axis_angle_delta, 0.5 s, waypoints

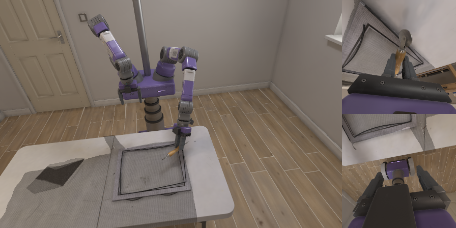R 421 -87 263, 0 0 -100, 0 -100 0, 94. L 641 153 73, 38 -25 -89, 77 62 16, 22. Camera 1481 95 904, -81 3 -58, 9 99 -8

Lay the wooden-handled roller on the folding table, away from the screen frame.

right position: 0.0 0.0 0.0
left position: 3.0 9.0 -0.9; rotation: -0.12 0.17 0.98 40.5; gripper: 1.0
